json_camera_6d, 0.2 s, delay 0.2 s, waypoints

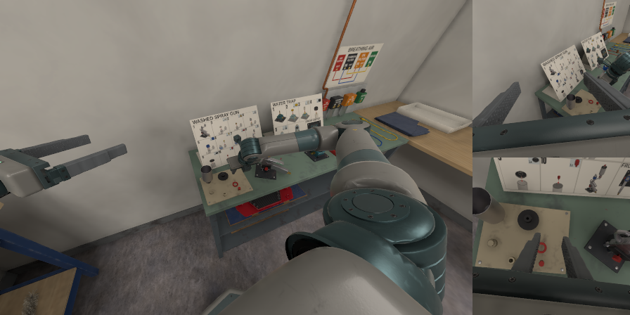R 10 63 796, -16 35 92, 94 -24 25, 44. L -346 -33 403, 36 -40 84, 93 20 -30, 128. Camera 688, 0 -73 -68
{"right": {"position": [0.010, 0.063, 0.796], "rotation": [-0.309, -0.904, 0.295, 0.938, -0.237, 0.254], "gripper": 0.044}, "left": {"position": [-0.346, -0.033, 0.403], "rotation": [0.052, -0.892, -0.449, 0.933, 0.204, -0.298], "gripper": 0.128}}

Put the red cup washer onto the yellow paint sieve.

{"right": {"position": [-0.007, 0.101, 0.812], "rotation": [-0.330, -0.901, 0.281, 0.927, -0.254, 0.275], "gripper": 0.044}, "left": {"position": [-0.347, -0.032, 0.403], "rotation": [0.052, -0.891, -0.450, 0.933, 0.204, -0.297], "gripper": 0.128}}
